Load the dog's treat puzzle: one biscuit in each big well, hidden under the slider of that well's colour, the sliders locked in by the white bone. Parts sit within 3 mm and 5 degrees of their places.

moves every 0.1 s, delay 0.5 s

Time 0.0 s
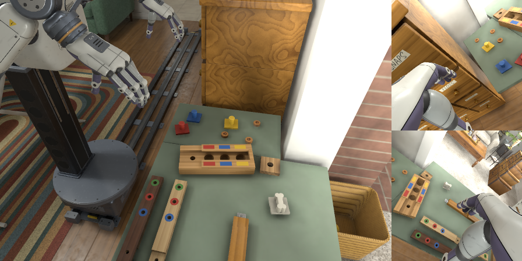C543 R455589374500600500597500477096t515488623i521606624m504606625r487607622l472604602e370589351 L467610490500600500403500523096t515512623i521394624m504394625r487393622l472396602e461570577

hold
Rm500498500
Ri498500500m500481499r500489501l500498501
Ri496500500m500456485r500458494l502476507
Ri495500500m502445462r502437467l506446496
Rm502460456r503450448l507439468
Ri498500500l505462455
Rl501489465
Rm500499494l500500486
Rm500500495r500501495l501500495
Rl501501497 B500500504
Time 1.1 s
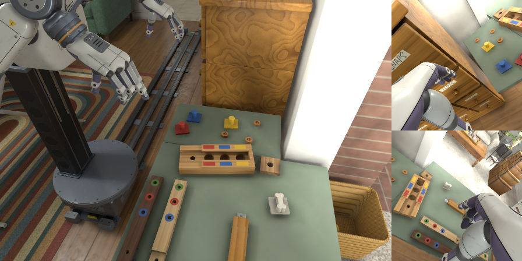C543 R455589374500600500597500477073t515488623i516605624m505548590r489543590l477549597e370589351 L467610490500600500403500523096t515512623i521394624m504394625r487393622l472396602e461570577

Rl500501497 B500500513
Rr500500499l500501499 B500500527
B500500540
B500501553
B500501563
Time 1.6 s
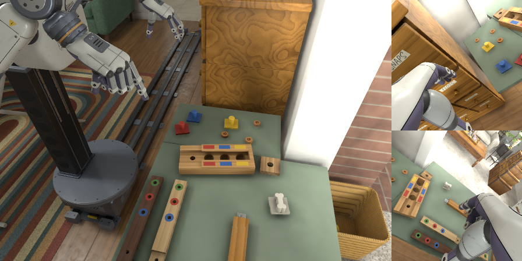C543 R455589374500600500597500478072t515488623i515605624m506544574r490540567l479538561e371589351 L467610491500600500403500522096t515512623i521394624m504394625r487393622l472396602e461570578

B500501571
B500500575
B500500577
B500500577
B500501576
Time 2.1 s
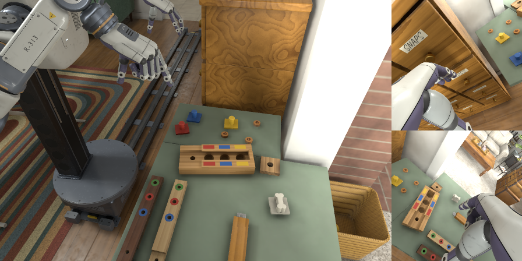C543 R470589388500600500600500490072t515488623i515605624m506544574r490540566l479539560e386589353 L466610506500600500400500509096t515512623i521394624m504394625r487393622l472396602e452570589

B500501571
B501501565
B501500555
B500500543
B499500529
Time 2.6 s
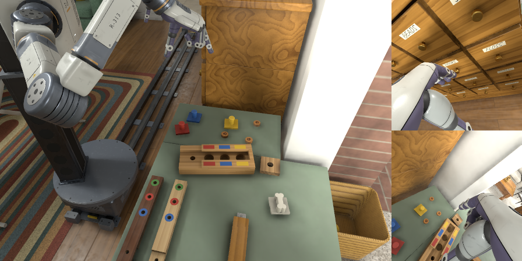C543 R496589428500600500598500521072t515488623i515606624m506544574r490540566l479539560e429589371 L458610539500600500402500479096t515512623i521394624m504394625r487393622l472396602e416570615

B500500516
hold
hold
hold
hold
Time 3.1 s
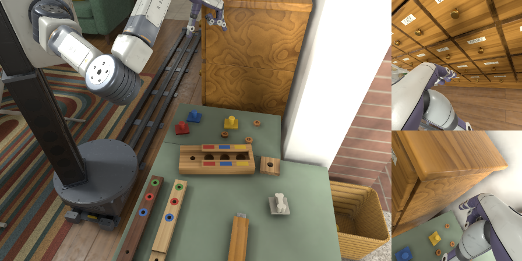C543 R506589454500600500593500538072t515488623i515606624m506544574r490540566l479539560e449589386 L448610557500600500407500462096t515512623i521394624m504394625r487393622l472396602e395570624

hold
hold
hold
hold
hold
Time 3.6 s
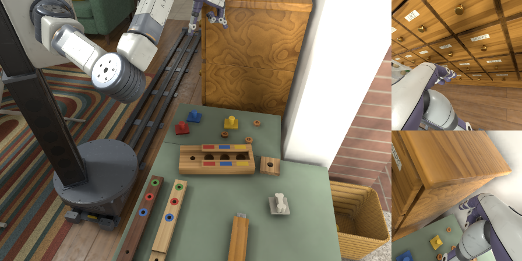C543 R506589457500600500592500539072t515488623i515606624m506544574r490540566l479539560e451589388 L447610558500600500408500461096t515512623i521394624m504394625r487393622l472396602e392570625

R507511498t500505501i500495501
R515524495t500512501i500489501
R523538491500501500500t500513501i500486501
R529546489500502500500t500513500i500487500
R532552489500503500500t500512500i500487500
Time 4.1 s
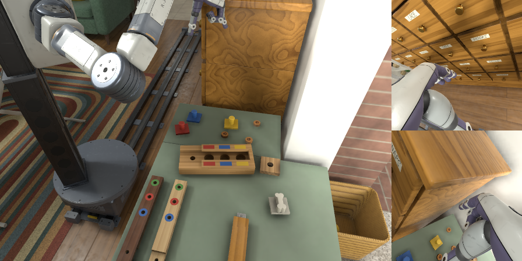C543 R506589457500600500592500539072t515488623i515606624m506544574r490540566l479539560e451589388 L447610558500600500408500461096t515512623i521394624m504394625r487393622l472396602e391570625

R534555489t500513500i500487500
R535556488500503499500t500513500i500487500
R535556488500503499500t500511500i500493500
R534556488500503499500t500508500i500496500
R534555489500503499500t500501500i500497500
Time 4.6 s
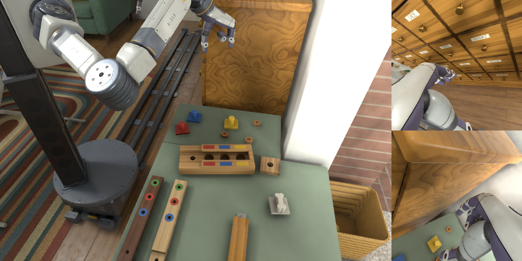C543 R518607452499600500593501537044t515506624i515586625m506544574r490540566l479539560e447593385 L447610558500600500408500461096t515512623i521394624m504394625r487393622l472396602e391570625

R534555489500503499500t500502500
R534555489500503500500t500508499i500491499m500500499r500500499l500500499e510518516
R532550490t500502500i499499500m501500500r500499500
R528542491500502499500t501510498i501490498m500500499r500500499l500500499
R522533493t500497500i500503500m500500501r499500500l500500501
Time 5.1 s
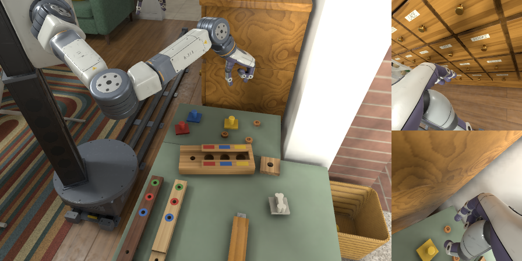C543 R535635446500600500595500533023t515520624i516574625m506543574r490540566l479539560e448601387 L447610558500600500408500461096t515512623i521394624m504394625r487393622l472396602e391570625

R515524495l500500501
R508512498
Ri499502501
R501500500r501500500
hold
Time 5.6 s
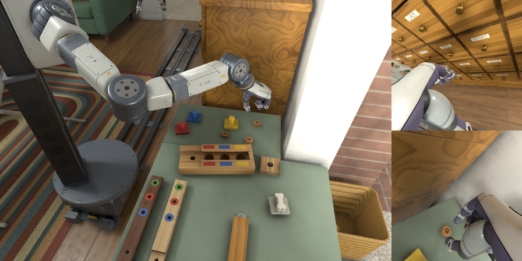C543 R549659441499600500596501529012t516527623i516566624m506543573r490540566l479539559e453610396 L447610558500600500408500461096t515512623i521394624m504394625r487393622l472396602e391570625

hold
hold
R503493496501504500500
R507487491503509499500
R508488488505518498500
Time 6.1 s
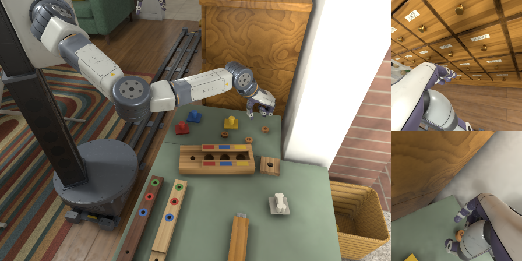C543 R552662440500600500596500529021t515522624i515572626m506543574r490540566l478539560e454611398 L447610558500600500408500461096t515512623i521394624m504394625r487393622l472396602e391570625

R506495489507526497500
R504500491508530497500
R504502493508531497500
R503503494508531497500
R502504495509531497500
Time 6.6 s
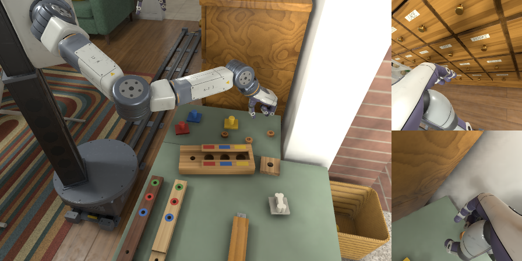C543 R553659438501600502598499521021t515522624i515572626m506543574r490540566l479539560e454610397 L447610558500600500408500461096t515512623i521394624m504394625r487393622l472396602e391570625

R502505495509531497500
R502506496508531497500
R502506496508531497500
R502508496508530497500e506509514
R503509495507527497500
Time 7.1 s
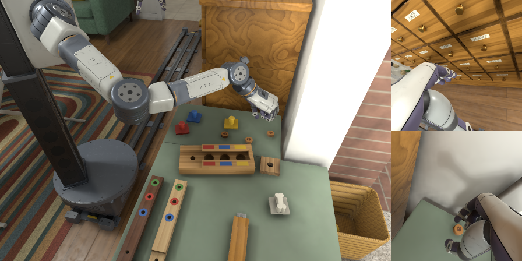C543 R556660434512598514593494464021t515522624i515572626m506543574r490540566l479539560e453614397 L447610558500600500408500461096t515512623i521394624m504394625r487393622l472396602e391570625

R504510495506522498500
R502507497504513499500
hold
R500500499500501500500
hold
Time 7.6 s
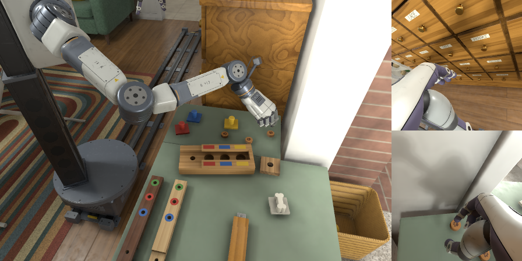C543 R557662432525595518566497425021t515522624i515572626m506543574r490540566l479539560e454618402 L447610558500600500408500461096t515512623i521394624m504394625r487393622l472396602e391570625

hold
R502491498500501500500
R503484496500503500500
R505487492500511500500
R506500490499518500500
R506511492499518500500
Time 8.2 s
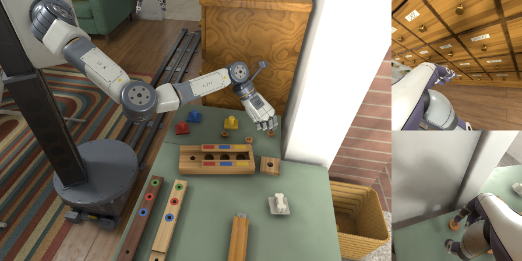C543 R558665431529594518553500415021t515522624i515572626m506543574r490540566l479539560e456620406 L447610558500600500408500461096t515512623i521394624m504394625r487393622l472396602e391570625

R505514495500513500500
R502510497500507500500
hold
hold
hold
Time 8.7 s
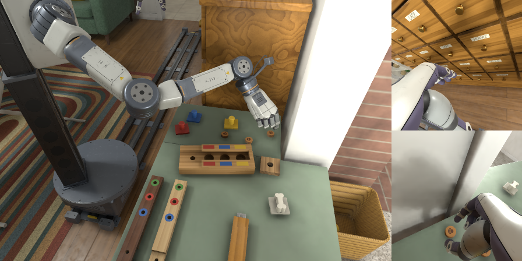C543 R560661428531594514541500409021t515522624i515572626m506543574r490540566l479539560e458620410 L447610558500600500408500461096t515512623i521394624m504394625r487393622l472396602e391570625

hold
R500507500
R499513500
R499515500
R500511500t500505501i500493500
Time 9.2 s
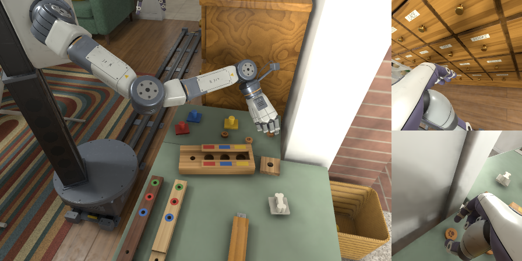C543 R561664426533594510529500404021t515522624i515572626m506543574r490540566l479539560e460621414 L447610558500600500408500461096t515512623i521394624m504394625r487393622l472396602e391570625

R500507500t500511501i501487500
R500504500t500512500i501487500
Rt500506499i501493499
Rt500505498l500500499
Rt500509497i501490496m500500497r500500498l500500498
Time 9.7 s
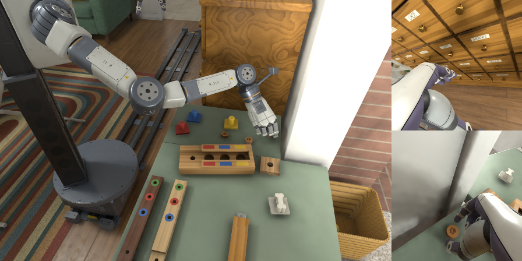C543 R561669426533594510529500404021t515522624i515572626m506543574r490540566l479539560e460622415 L447610558500600500408500461096t515512623i521394624m504394625r487393622l472396602e391570625

Rt500514496i501487496r500500497l501500497
Ri501488496m500500497
Rt501513497m500500497r500500497l501501497
Rm500500497r500500497e497508506
Rm500500497l500500498e495515511
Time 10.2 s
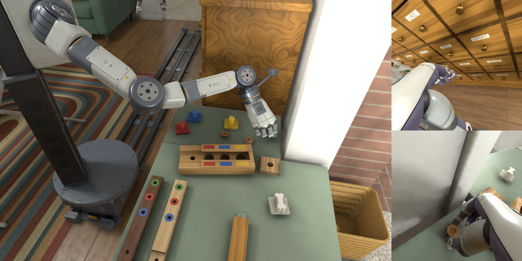C543 R561670426533594510529500404012t515527625i516564626m506543574r490540566l478539560e460623416 L447610558500600500408500461096t515512623i521394624m504394625r487393622l472396602e391570625

Rm500500497r500500497l500500498e495518515
Re495518516
Rt500513497m500500497r500501497l500501498e495517517
Re495516518
Rm500500497r499501498l500501498e496515520
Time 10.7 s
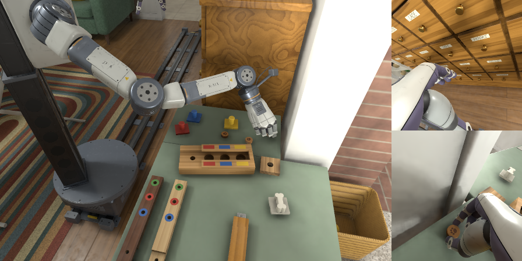C543 R561670426533594510529500404011t516527625i515563625m506544569r491540561l479540555e459625418 L447610558500600500408500461096t515512623i521394624m504394625r487393622l472396602e391570625

Re496514521
R500500500e497512520
R498490499m500501499r500501499l500501499e498506511
R496478496499498499500
R491469488498489497500
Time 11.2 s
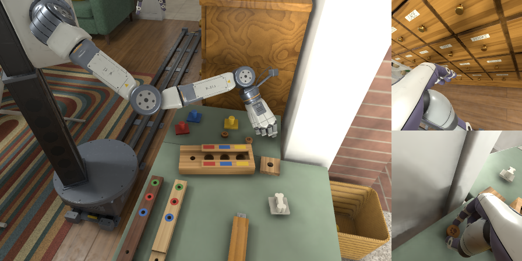C543 R561670426533594510530500404011t516527625i515563625m506544565r490541557l479541552e457633426 L447610558500600500408500461096t515512623i521394624m504394625r487393622l472396602e391570625

R484471481497479496500
R480480476497473495500
R478490475496471495500
R479497475496471495500
R480499477496470494500
